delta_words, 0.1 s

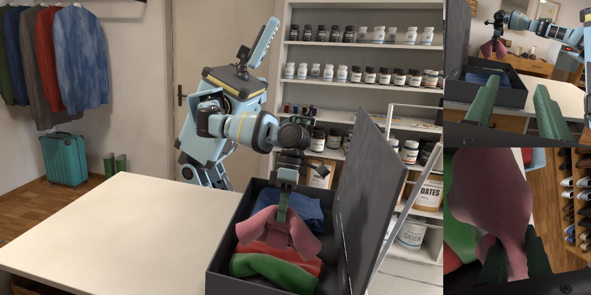R 167 415 628, -15 89 -44, -25 -46 -85, 18. L 453 403 1531, -43 -15 -89, -90 0 44, 40. Base. Camera 1467, 1 35 94, 100 -4 0

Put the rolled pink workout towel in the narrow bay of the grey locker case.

R left 5 down 2 near 23 tipnear 3 cw 1 close 3 L right 0 B500500500
